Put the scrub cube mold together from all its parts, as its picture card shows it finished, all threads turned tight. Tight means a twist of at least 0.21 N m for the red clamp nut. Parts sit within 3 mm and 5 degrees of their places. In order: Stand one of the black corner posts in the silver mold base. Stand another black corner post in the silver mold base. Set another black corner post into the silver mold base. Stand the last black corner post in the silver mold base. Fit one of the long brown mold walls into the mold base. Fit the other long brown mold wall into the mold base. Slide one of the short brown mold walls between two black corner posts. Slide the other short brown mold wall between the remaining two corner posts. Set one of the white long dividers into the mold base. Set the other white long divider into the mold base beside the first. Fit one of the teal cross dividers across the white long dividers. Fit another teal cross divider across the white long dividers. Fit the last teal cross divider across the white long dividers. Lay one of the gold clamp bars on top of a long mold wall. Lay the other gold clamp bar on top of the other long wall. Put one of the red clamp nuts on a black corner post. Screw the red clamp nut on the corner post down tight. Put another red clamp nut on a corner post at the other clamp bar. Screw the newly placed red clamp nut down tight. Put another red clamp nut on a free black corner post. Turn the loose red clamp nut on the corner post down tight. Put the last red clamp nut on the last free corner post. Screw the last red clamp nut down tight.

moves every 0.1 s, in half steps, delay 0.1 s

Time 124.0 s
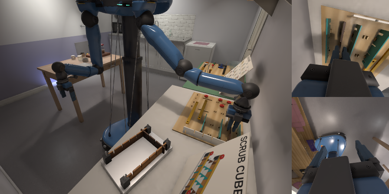C532 R360632458500600500410500543094e398599524 L612629381500600500414500551013e551563433

L504506501
L506516502
L506520502
L502518501
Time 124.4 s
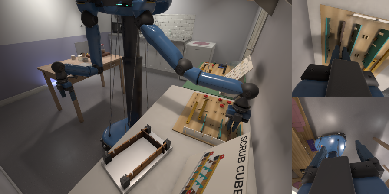C532 R360632458500600500410500543094e398599524 L612631381500600500414500551013e552563433

L500516500
L500514500
L500508500
L500504500
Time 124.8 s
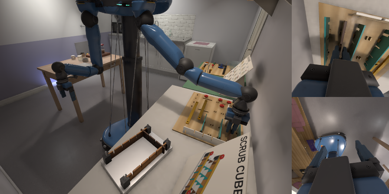C532 R360632458500600500410500543094e398599524 L613634381500600500414501551013e553561432

hold
hold
L500500500500500500487
hold
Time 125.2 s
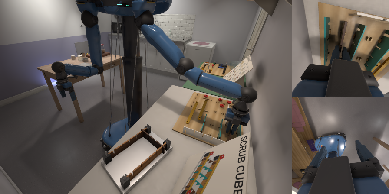C532 R360632458500600500410500543094e398599524 L613635381501600500414501551013e553561432

hold
hold
hold
hold
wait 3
